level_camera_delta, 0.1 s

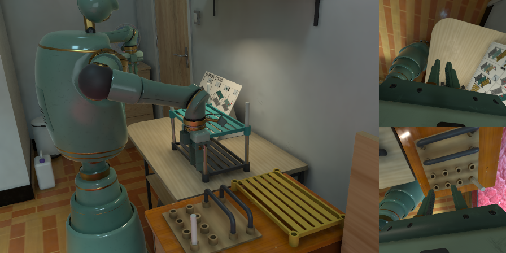R -3 503 1002, -1 100 0, 38 0 -92, 38. L -315 403 1875, 1 100 0, 92 -1 39, 14. Base. Camera 714, -2 35 94, 100 5 0

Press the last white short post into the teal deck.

R490515448499500500500 L500500500500500500500 B500500500
